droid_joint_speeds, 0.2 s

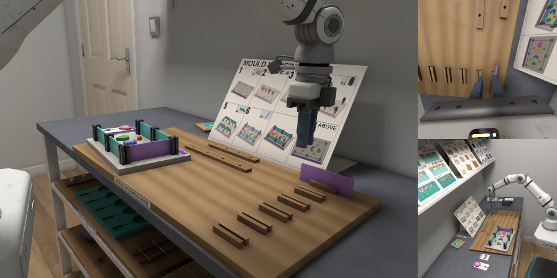R joints 2 41 79 0 61 63, 689 -22 121, -1 0 -100, 90 43 -1, 20. Torso joints 449. Camera 241 -497 305, 41 86 -29, 90 -43 2

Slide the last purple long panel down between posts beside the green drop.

[0.14, 0.34, -0.50, -0.02, 0.15, 0.34, 0.82, 0.000]
